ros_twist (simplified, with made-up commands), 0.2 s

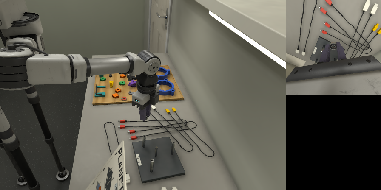R 676 -218 116, 0 1 -100, 66 75 0, 21. Base. Camera 587 -802 641, 11 80 -59, 99 -12 2

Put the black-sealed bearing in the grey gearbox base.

twist: {linear: {x: 0.050, y: -0.231, z: 0.010}, angular: {x: -0.01, y: 0.01, z: 0.28}}
gripper: {position: 0.000}
cmd_vel: {linear: {x: 0.000, y: 0.000}, angular: {z: 0.00}}
